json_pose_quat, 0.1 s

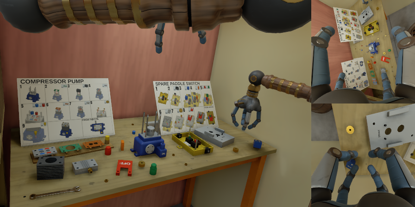R 489 -639 137, 6 -5 -100, 55 -83 8, 49, tips 0 -34 179, 35 0 179, 0 34 179, -34 0 179. L 545 -35 606, 27 -56 -78, -96 -24 -16, 195, tips 0 110 179, 110 0 179, 0 -110 179, -110 0 179. Camera -85 634 601, 69 -66 -29, -66 -74 11
{"right": {"position": [0.489, -0.639, 0.137], "rotation": [0.034, 0.957, 0.287, 0.022], "gripper": 0.049, "thumb": [0.000, -0.034, 0.179], "index": [0.035, 0.000, 0.179], "middle": [0.000, 0.034, 0.179], "ring": [-0.034, 0.000, 0.179]}, "left": {"position": [0.545, -0.035, 0.606], "rotation": [0.136, 0.729, -0.600, 0.300], "gripper": 0.195, "thumb": [0.000, 0.110, 0.179], "index": [0.110, 0.000, 0.179], "middle": [0.000, -0.110, 0.179], "ring": [-0.110, 0.000, 0.179]}}

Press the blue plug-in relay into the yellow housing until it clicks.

{"right": {"position": [0.452, -0.676, 0.127], "rotation": [0.024, 0.957, 0.288, 0.012], "thumb": [0.000, -0.034, 0.178], "ring": [-0.035, 0.000, 0.179]}, "left": {"position": [0.545, -0.036, 0.607], "rotation": [0.136, 0.729, -0.600, 0.301]}}
